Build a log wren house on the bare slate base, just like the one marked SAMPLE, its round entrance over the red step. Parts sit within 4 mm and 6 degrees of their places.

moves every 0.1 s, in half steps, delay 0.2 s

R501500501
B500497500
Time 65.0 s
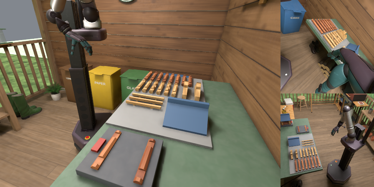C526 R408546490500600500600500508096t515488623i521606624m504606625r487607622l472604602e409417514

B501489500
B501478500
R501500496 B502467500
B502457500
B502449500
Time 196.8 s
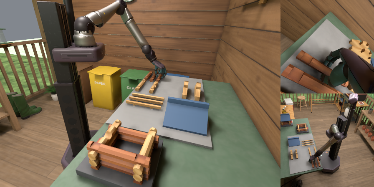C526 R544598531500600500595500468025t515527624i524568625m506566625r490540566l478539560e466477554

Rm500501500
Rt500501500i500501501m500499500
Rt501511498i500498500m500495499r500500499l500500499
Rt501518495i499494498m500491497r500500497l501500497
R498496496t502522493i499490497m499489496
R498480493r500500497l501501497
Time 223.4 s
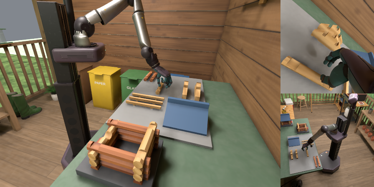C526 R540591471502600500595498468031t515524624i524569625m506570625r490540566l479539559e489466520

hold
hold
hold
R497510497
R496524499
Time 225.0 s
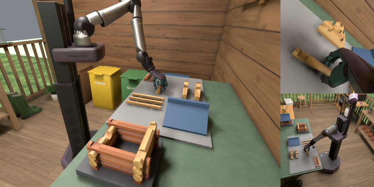C526 R536598474504600499595496468029t515525624i524568626m506569625r490540566l479539559e491475525

Rt500499500i499499500
Rt501508498i499495499m500497499r500500499l500500499
Rt501517495i499492497m500494497r500500497l500500497
R497496497t502523493i499489496m500491496
R494482492r500500497l501500497
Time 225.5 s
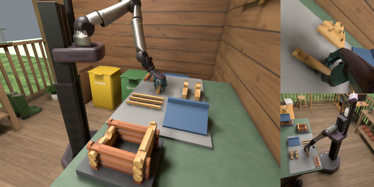C526 R536598474504600499595496468022t515528624i524564626m506565625r490540565l479539558e491475525

R490464481i498489497m499491497r500500497l501501498
R479448457l501501498e491454468
R467438431r500500497l500500498
R456440411500500500500
R450444397m500491496r500501497l500500498
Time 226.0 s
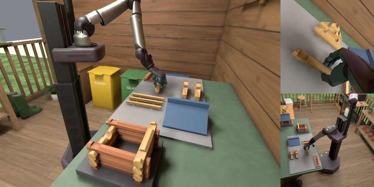C526 R532589465504600499595496468021t515529624i523564626m506564625r490540560l479540554e489468520

R447454391
R445458387e509470412
R445464387r499501498l500501499
R443466386
R445470384
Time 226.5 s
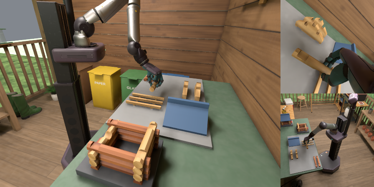C526 R521580441504600499595496468021t515528624i523564626m506564625r490541557l479541552e491459501

R445470384r500502499l500501499e502494411
R443474383
R443476386
R442478385
R442478385e496514411
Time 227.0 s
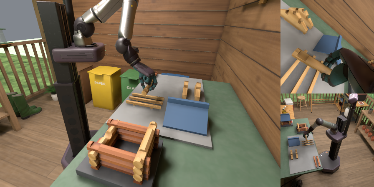C526 R510574418504600499595496468021t515528624i523564626m506564625r490543556l478542551e491458481

R442480385
R443482386
R443484383
R443486383
R442486385
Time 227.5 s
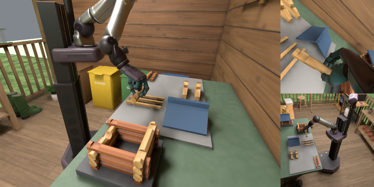C526 R498570393504600499595496468021t515528624i523564626m506564625r490543556l478542551e489461460

R442488385e476536412
R442488385e472540414
R443492386
R443494386
R443498386
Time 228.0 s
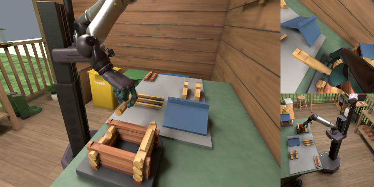C526 R486568367504600499595496468021t515528624i523564626m506564625r490543556l478542551e483469440

R444504389
R447510397
R458518420
R470522447
R484518473
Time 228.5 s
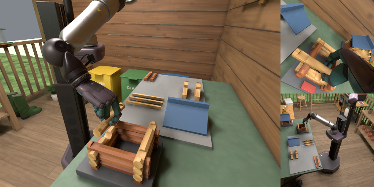C526 R474570343504600499595496468021t515528624i523564626m506564625r490543556l478542551e472480422

hold
Rt501521493m500492497
hold
hold
hold
